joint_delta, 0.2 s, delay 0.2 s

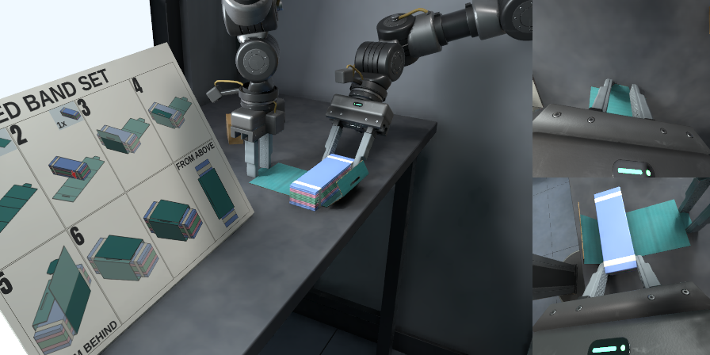R joints 14 10 -29 69 -67 -30 -8, 369 -20 28, -9 65 -75, 99 13 0, 49. L joints 59 -2 -114 47 -53 -9 -28, 495 67 12, 1 0 -100, 15 -99 0, 33. Torso joints 882. Base. Camera -138 764 467, 59 -67 -45, -75 -66 0

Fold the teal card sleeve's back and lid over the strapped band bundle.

R498499496506507486502487 L503523490586524406546489 B500500500
